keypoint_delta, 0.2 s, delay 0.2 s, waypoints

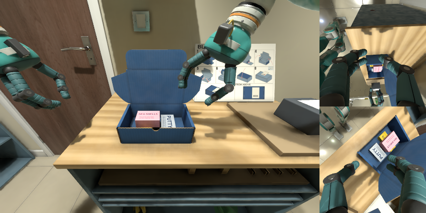R 99 115 267, -41 91 -1, -72 -32 62, 64, tips 0 -41 146, 12 41 147, -12 41 147. L -277 133 258, 39 92 6, 6 -9 99, 26, tips 0 22 145, 12 -21 147, -12 -20 147. Base. Head 0 31. Camera 276, 0 52 85, 100 0 0

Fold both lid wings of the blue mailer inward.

R547500521423468520509492516t500513500i500481499m500481499 L524490518521480528543480520t500499500i500500500m500500500 B500500500 E505497
